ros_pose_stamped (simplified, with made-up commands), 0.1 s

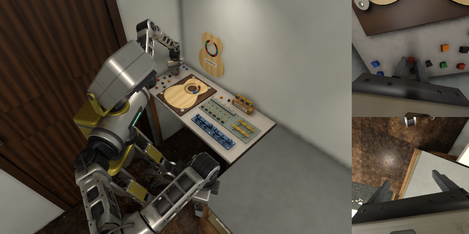R 428 -183 221, 0 0 -100, 0 100 0, 110. L 28 682 6, 0 0 -100, -83 -56 0, 25. Base. Camera 476 -446 950, -26 60 -76, 95 31 -8
right_pose: {position: {x: 0.4284, y: -0.1826, z: 0.2211}, orientation: {x: 0.000, y: -1.000, z: 0.000, w: 0.000}}
right_gripper: {position: 0.1100}
left_pose: {position: {x: 0.0284, y: 0.6822, z: 0.0056}, orientation: {x: 0.884, y: -0.468, z: 0.000, w: 0.002}}
left_gripper: {position: 0.0249}
base: {forward: 0.0000, left: 0.0000, turn_left: 0.000}

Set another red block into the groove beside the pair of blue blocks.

right_pose: {position: {x: 0.4283, y: -0.1827, z: 0.2211}, orientation: {x: 0.000, y: -1.000, z: 0.000, w: 0.000}}
left_pose: {position: {x: 0.0284, y: 0.6821, z: 0.0058}, orientation: {x: 0.884, y: -0.468, z: 0.000, w: 0.002}}
